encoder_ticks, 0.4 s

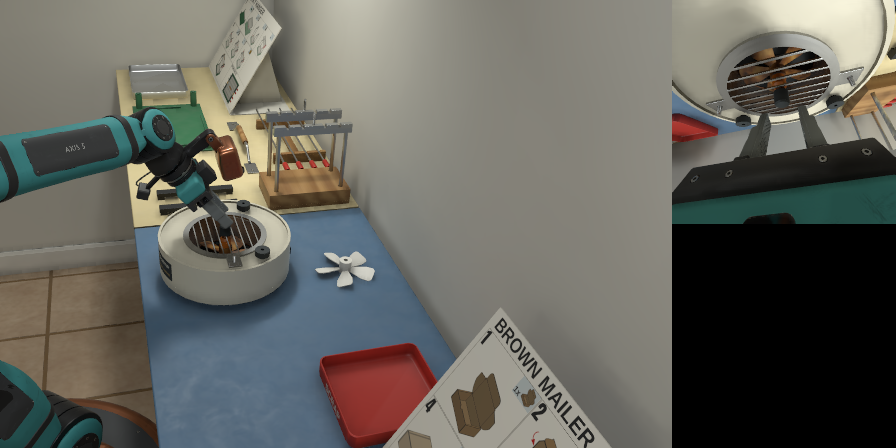R joints -66 -28 131 -33 55 61, 315 322 134, 58 20 -79, -33 94 0, 39. Camera 504 -803 837, 2 85 -53, 100 2 8
1300,1727,3535,1671,2669,2738,39

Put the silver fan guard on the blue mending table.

1299,1733,3563,1657,2642,2761,39
